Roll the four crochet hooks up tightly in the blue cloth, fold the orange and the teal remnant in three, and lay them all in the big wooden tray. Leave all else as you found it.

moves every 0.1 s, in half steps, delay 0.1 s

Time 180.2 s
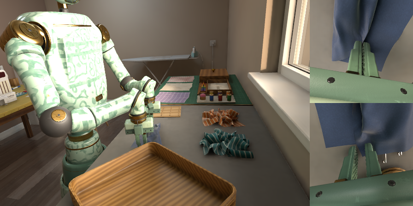C519 R473611434503600499600497496014e416553387 L482610482500600500401500511002e451565546

R497504499500500500497
hold
hold
hold
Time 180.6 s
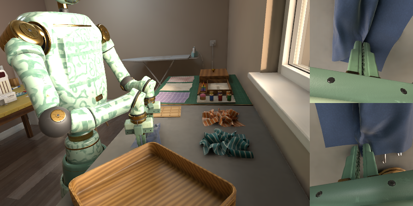C519 R473611434503600500600497496007e416553386 L482610482500600500401500511002e451565546

R497504499499500503497
hold
R498502501
hold
R497504499
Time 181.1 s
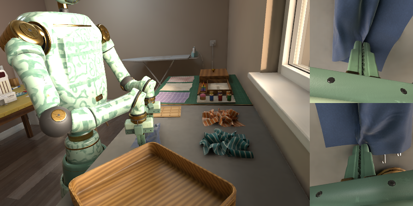C519 R473611434502600500600498496002e416553387 L482610482500600500401500511002e451565546

hold
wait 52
R499500498 L498496501
R500496500 L500494500
R500490500 L500490500
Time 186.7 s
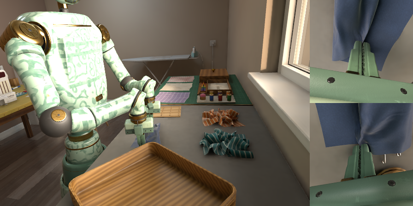C519 R472610434502600500600498496002e416553386 L482609482500600500401500511002e451566547

R501486502499500503500 L500486500
R503484501 L501486502
R503486501 L501488502
R504486500 L503488501e498502497
